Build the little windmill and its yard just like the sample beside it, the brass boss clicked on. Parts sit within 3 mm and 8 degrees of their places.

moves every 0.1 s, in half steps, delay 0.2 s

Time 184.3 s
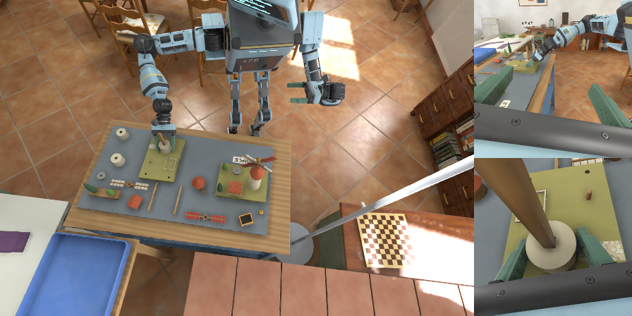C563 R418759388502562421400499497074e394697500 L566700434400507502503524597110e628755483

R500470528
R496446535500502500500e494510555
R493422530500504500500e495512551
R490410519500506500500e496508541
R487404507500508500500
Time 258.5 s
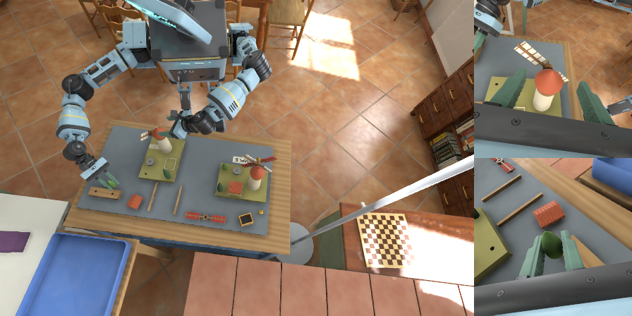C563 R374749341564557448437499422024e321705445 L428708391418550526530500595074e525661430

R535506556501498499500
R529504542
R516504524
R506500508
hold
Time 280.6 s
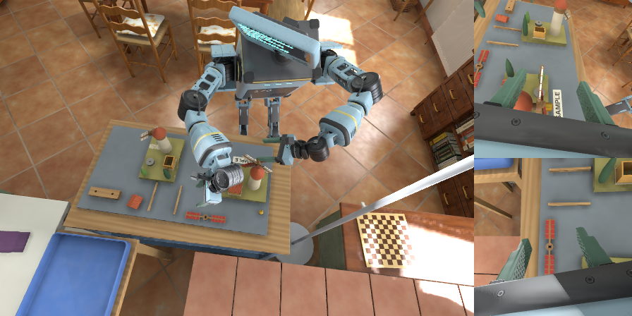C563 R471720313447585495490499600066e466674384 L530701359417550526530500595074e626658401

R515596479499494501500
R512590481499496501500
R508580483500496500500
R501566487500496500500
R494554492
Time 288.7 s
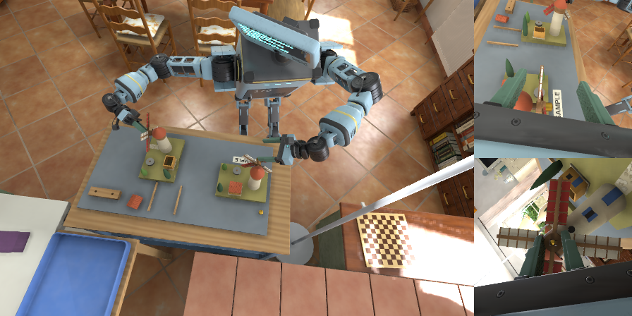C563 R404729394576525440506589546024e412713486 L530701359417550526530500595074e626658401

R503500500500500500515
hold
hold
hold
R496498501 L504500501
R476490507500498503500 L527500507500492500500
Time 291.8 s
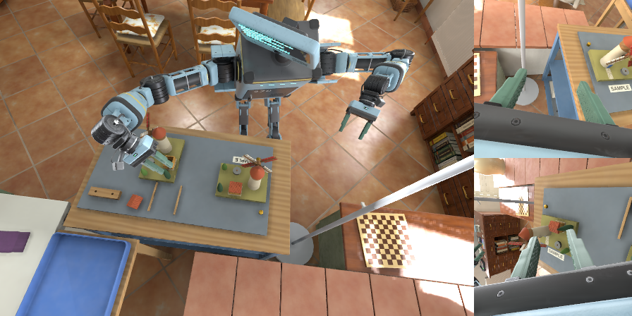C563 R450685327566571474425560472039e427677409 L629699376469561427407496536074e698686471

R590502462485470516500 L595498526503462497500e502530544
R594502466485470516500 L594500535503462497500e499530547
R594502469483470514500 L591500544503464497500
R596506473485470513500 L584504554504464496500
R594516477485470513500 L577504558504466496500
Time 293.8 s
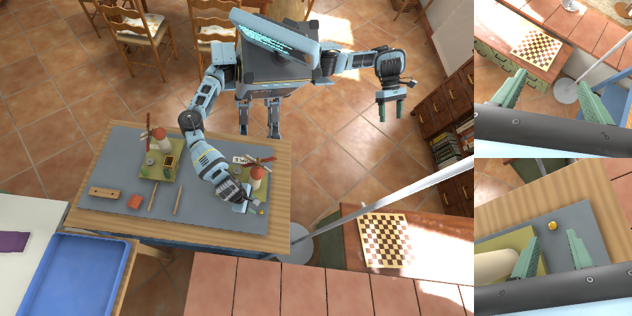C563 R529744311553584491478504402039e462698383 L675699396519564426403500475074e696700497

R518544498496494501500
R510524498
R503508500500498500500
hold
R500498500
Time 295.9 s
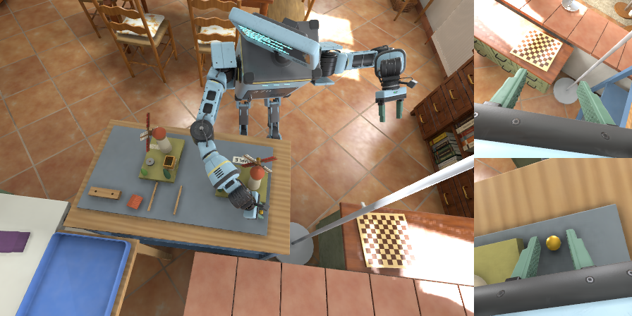C563 R538765311552585492484500401025e470708381 L675699396519564426403500475074e696700497

hold
hold
R500488500
R501466501503502500500
R504442504510508501500
R506422508517514503500e507450496
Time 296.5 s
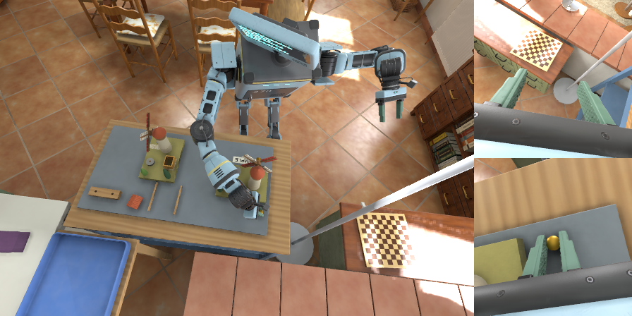C563 R538763311552585492484500401019e470706381 L675699396519564426403500475074e696700497

R510412513523520503500e511444494
R512410514525524502500e515446493
R512418517530524504500
R510414515530524504500
R512420517528524502500
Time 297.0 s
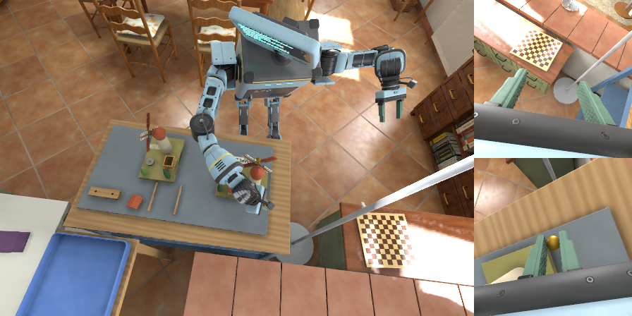C563 R541741314550587500467519407019e473692380 L675699396519564426403500475074e696700497

R510426518528526502500
R509430520527524504500
R507434521527524504500
R509436525530524504500
R507436530530524504500
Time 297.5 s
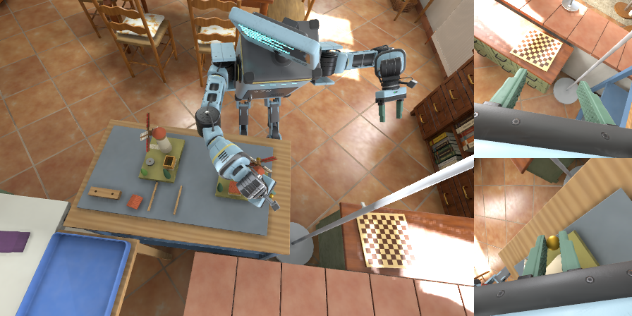C563 R543720319548587512447540426019e480682380 L675699396519564426403500475074e696700497

R508440532528524502500
R509440531528526502500
R513442532528524502500 L500500500
R520446534530524504500
R525450532528524505500
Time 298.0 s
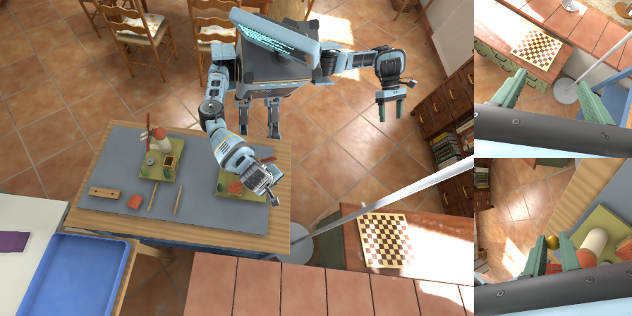C563 R546703328550583524431556454019e483675381 L675699396519564426403500475074e696700497

R530454532528524505500
R536458532528526502500
R541464532528526502500
R544470529528524502500
R548476528528524502500
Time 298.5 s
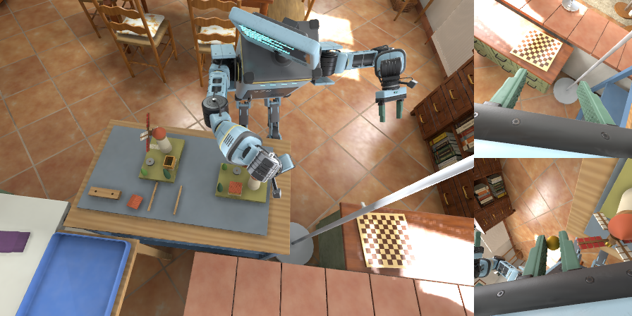C563 R554690337554577534421561488019e486670382 L675699396519564426403500475074e696700497

R551482530528526502500
R553490535528524502500e499496501
R551494539530524504500
R550496543530526504500
R552502547528526502500
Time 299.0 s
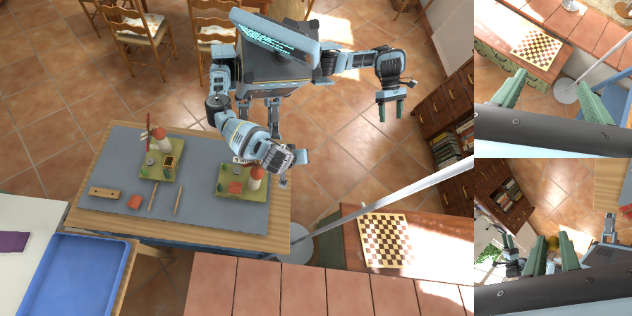C563 R568685346561568541421557523019e488669382 L675699396519564426403500475074e696699497

R553504552528524502500
R555512556528524502500
R556520557528526502500
R556528557528524502500
R557536559527524504500
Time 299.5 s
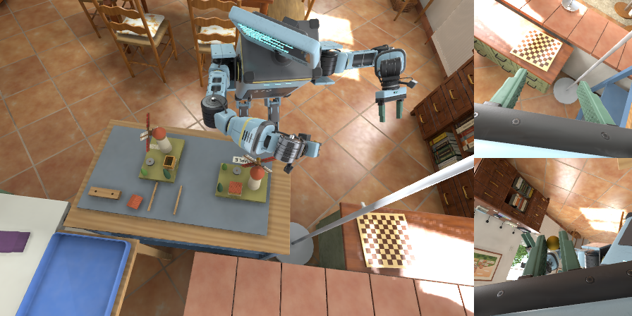C563 R583686360569559542429543555019e483671381 L675699396519564426403500475074e696700497

R553542554524520504500
R543542545520516503500
R530532529513512501500
R513514513
hold
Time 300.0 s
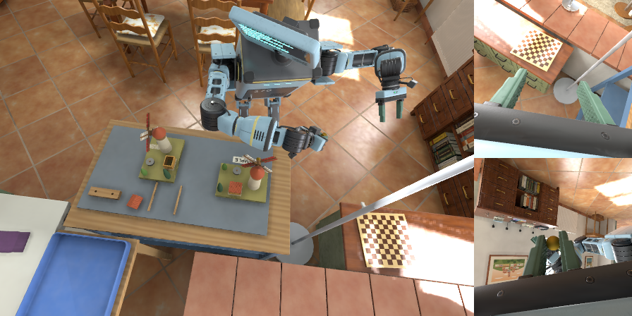C563 R596697374575552541440527576019e484675381 L675699396519564426403500475074e696700497

hold
R499500499
hold
B500498498
B500496497
B500495496
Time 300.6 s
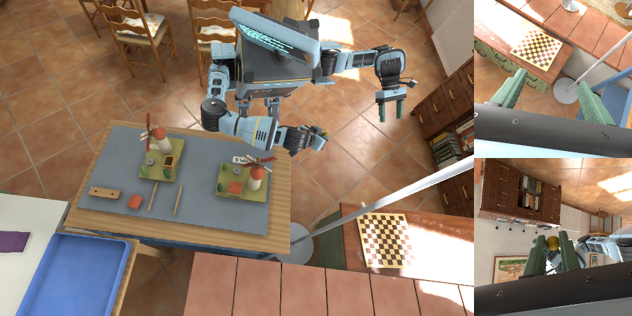C563 R597698375576551540442526577019e483675381 L674699396519564426403500475074e695699497

B501494495
B501493493
B501493492
B500492492
B500491492
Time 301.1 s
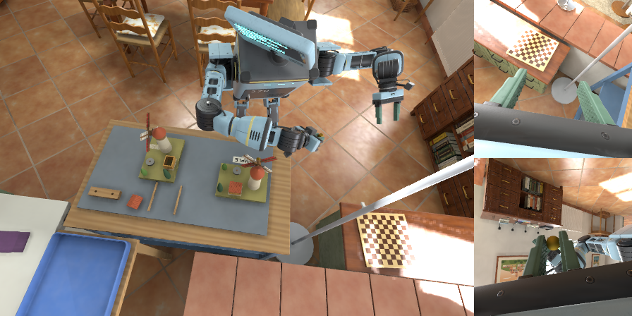C563 R591698373577551539443526578019e477675381 L669699392517564425403500477074e692699493

B501490491
B501490491
B501490491
B501490490
B501490490
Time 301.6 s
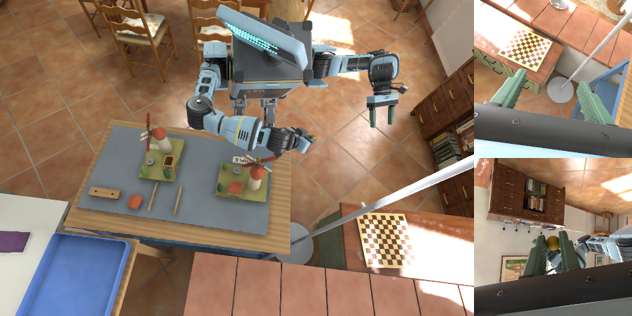C563 R582698371578551536446526580019e469675383 L660699387515564425402500480074e687699487

B500490491
B500491492
B501491492
B501492493
B501494494
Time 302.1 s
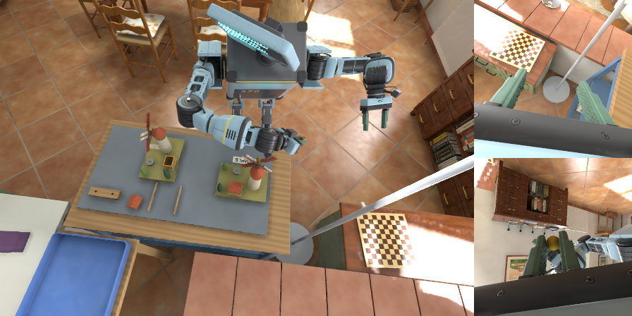C563 R572697369579551533449526582019e460675385 L651699383512564424401500484074e682699482

B500495495
B500496496
B500497498
hold
hold
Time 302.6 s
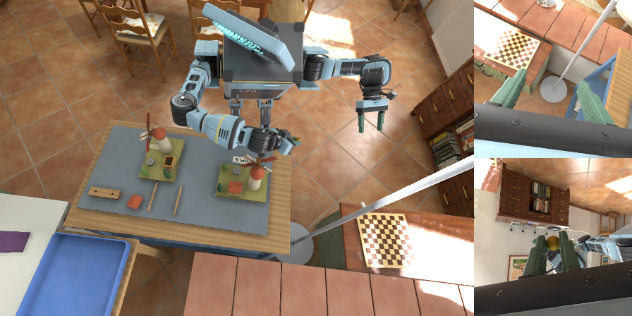C563 R568698368580551532450526583019e455675386 L647699381511564424401500486074e679699479

hold
hold
hold
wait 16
B499498498
B497493494
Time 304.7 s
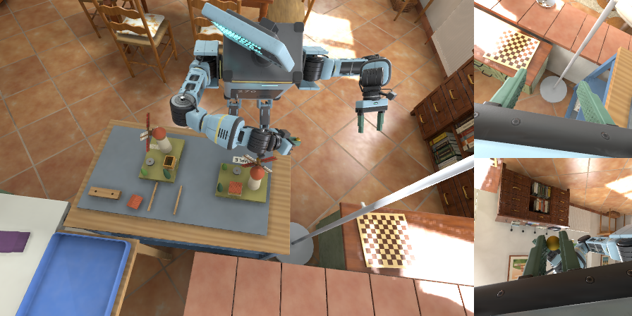C563 R568698368580551532450526583019e455675386 L647699381511564424401500486074e679699479

B496487489
B494482485
B492477481
B490473477
B488470474
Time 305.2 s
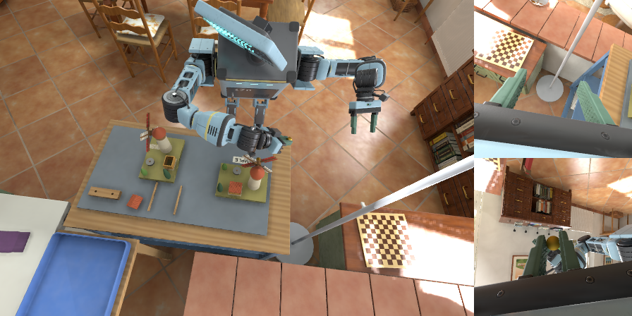C563 R555698369581551528454526585019e443675393 L635699378507564424400500490074e671700475

B488468472
B487466471
B487465470
B487465470
B487466471
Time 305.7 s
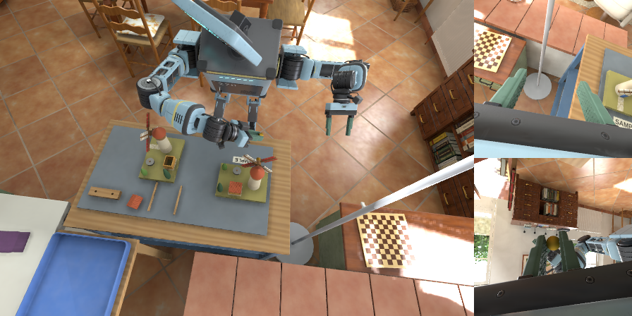C563 R524698375584551519463526589019e416675410 L604699375499564423400500501074e651699468

B487467472
B489470474
B490473477
B492477481
B494482485
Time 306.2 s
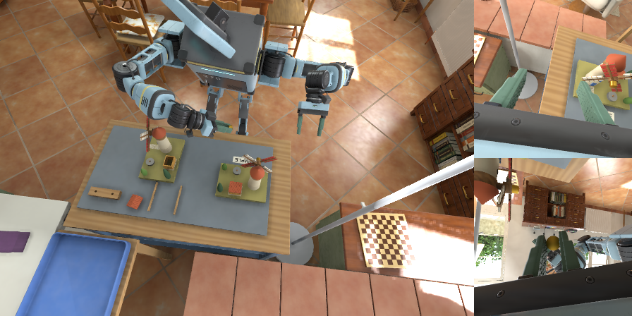C563 R495698384585551510473526593019e392675430 L575699376491564424401500511074e631699462

B495487488
B497492493
B499496497
B501496496
B504492491
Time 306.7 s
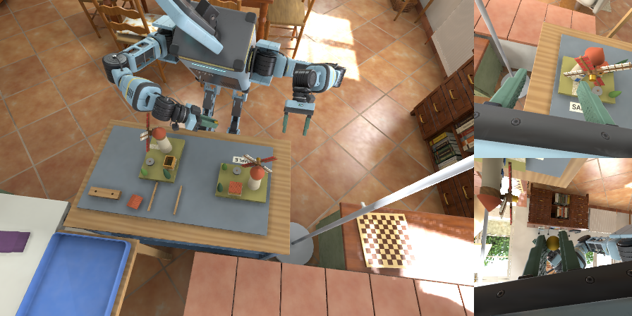C563 R485697388586551507476526594019e383675438 L565699377489564424401500515074e624699461

B507486484
B509480477
B510475472
B511472468
B513469464
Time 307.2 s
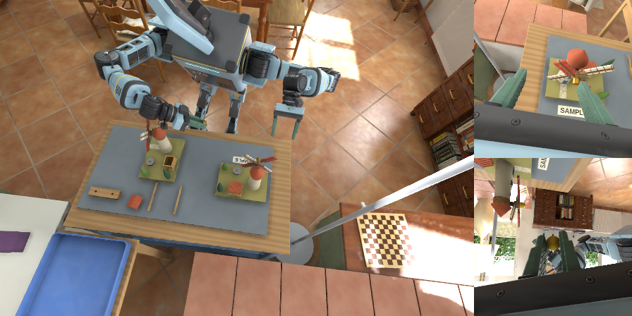C563 R468698387586551501483526595019e369675444 L546699370483564425402500522074e611700451

B514466461
B515464460
B515464460
B514465460
B514466461
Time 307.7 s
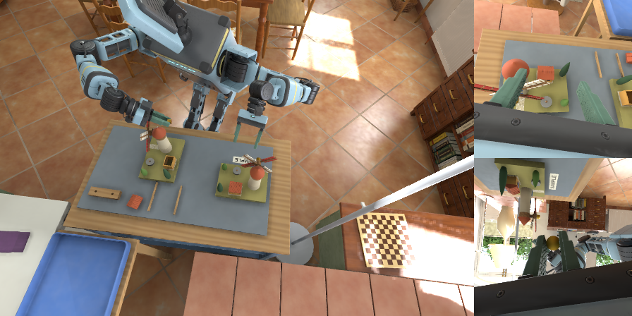C563 R429698390585551489497526597019e341675461 L504699362472564429407500536074e581699432

B513469464
B512472467
B510475471
B508479477
B506485483
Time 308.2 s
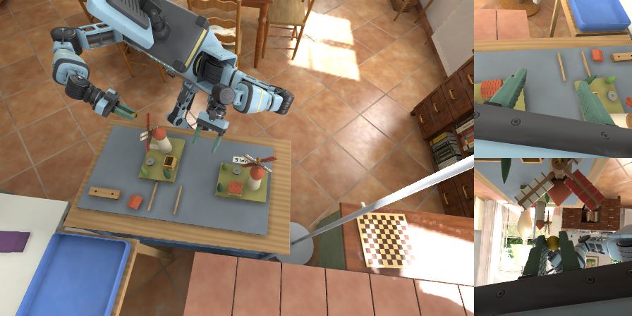C563 R396698397583551477510526596019e317675480 L466699359463564433412500548074e552699418

B505491489
hold
hold
hold
hold
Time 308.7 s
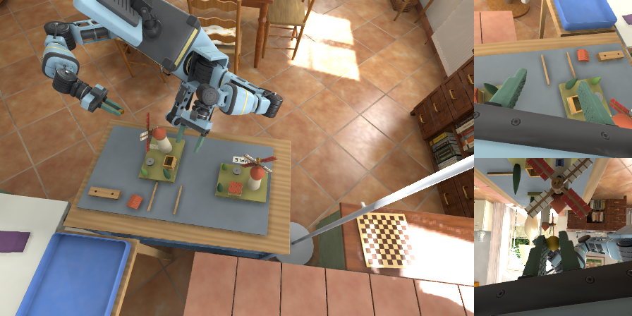C563 R387698400582551474514526596019e312675485 L456699359461564434414500551074e543699416

hold
hold
hold
hold
R500520500 L484506502500514500510
R501542499 L466514503500530500500
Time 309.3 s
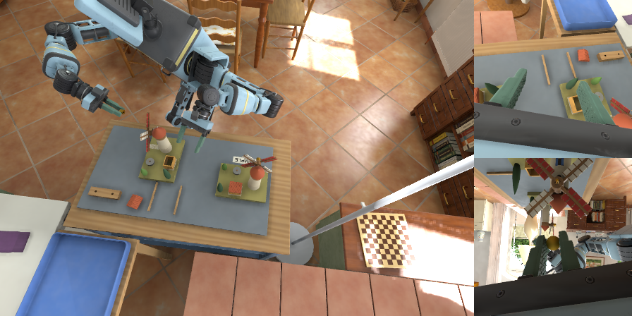C563 R387698400582551474514526596019e312675485 L457699360461564434414500551074e544699416

R503564497 L463516509499536501500
R507576496 L468516516499536501500
R517576497500498500500 L469516523501536501500
R528570497 L471516530501538501500
R535552495 L471514536499536501500
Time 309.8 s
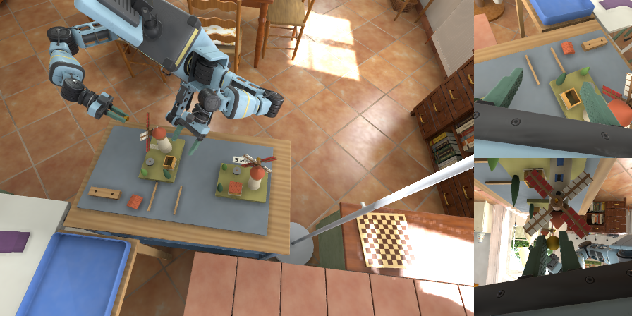C563 R388712399582551475513526596019e311684483 L448703362444564448432500573084e544700417

R538532495 L471514539499536501500e500508503
R523514497 L472514540500536500500e497508497
R507506498 L474514541500536500500e497504497
L472514543501536501500e500502497
L472516543501538501500e494498492
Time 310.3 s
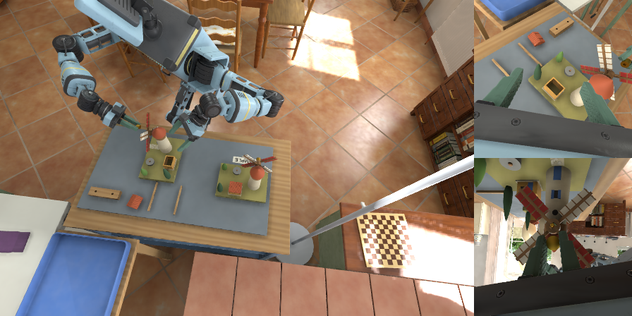C563 R396723398582551475513526596019e314687480 L441707373429564470461500592084e545702418

L474516539500538500500e496498487
L475514534499536501500
L475516531500536500500
L474516530500536500500
L472520529500536500500
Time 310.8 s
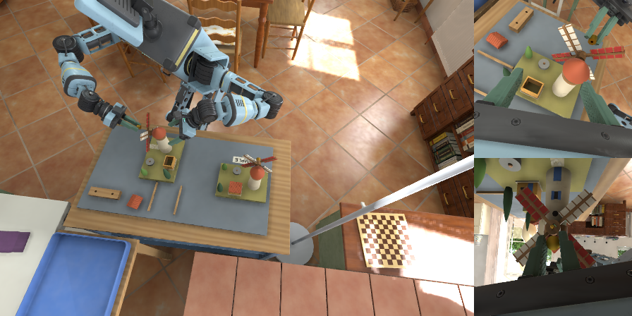C563 R396723398582551475513526596019e314688480 L433711383423563496495500600084e542700414

L471522530501536501500
L468526527501530501500
L471528522499524501500
L482518513
L496506504500504500500
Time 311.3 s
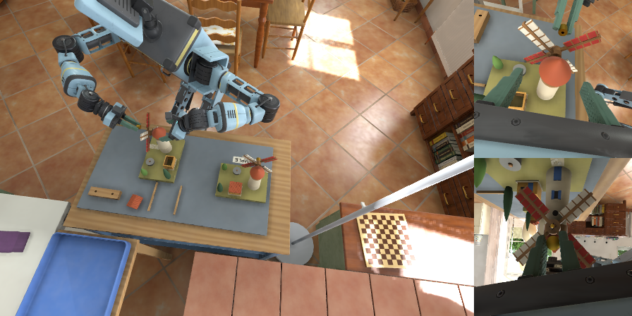C563 R396723398582551475513526596019e314688480 L425717391425563521527499596084e537696406

hold
L500500500
R500504500 L497502500
R503520494 L485516504501500499500
R507534490500502497500 L472532509
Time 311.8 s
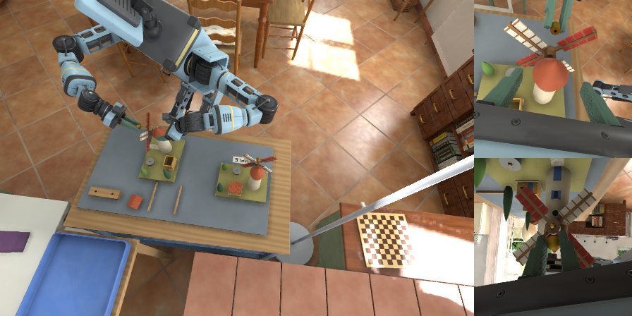C563 R396723398582551475513526596019e314688480 L424719393426563524531500595084e536696405

R511532489 L466540509501502499500
R515522493 L466540509501502499500
R515510496499500499500 L472532509
R511504497 L480522506
R508500497 L489512503
